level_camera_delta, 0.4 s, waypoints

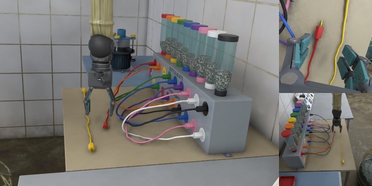R -119 446 1112, -1 100 -6, -100 -1 -3, 70. Base. Camera 503, 2 32 95, 100 -5 0

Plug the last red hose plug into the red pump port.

R521514501500500500459 B500500500
